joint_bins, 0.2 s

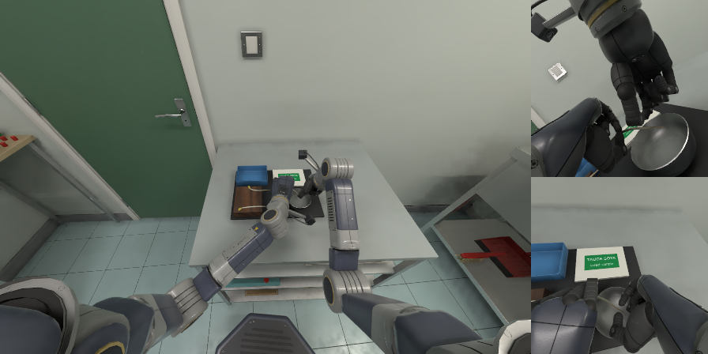R joints -10 34 5 86 3 -95 41, 558 -100 67, -13 47 -87, 86 -39 -34, 5, tips 18 33 106, 18 61 108, 6 43 75, -10 40 66, -22 40 60. L joints -7 21 -39 83 -46 -44 57, 590 -49 68, 64 -6 -77, -75 16 -64, 0, tips 17 -39 106, 19 -53 108, 7 -45 63, -10 -42 56, -22 -42 51. Torso joints 572. Base. Camera 114 5 615, 69 5 -72, 7 -100 0

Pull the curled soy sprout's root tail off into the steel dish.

128 129 127 122 128 133 125 12 128 128 128 128 128 128 128 128 128 128 128 128 128 128 128 128 128 128 128 128 128 128 1 128 128 128 128 128 128 128 128 128 128 128 128 128 128 128 128 128 128 128
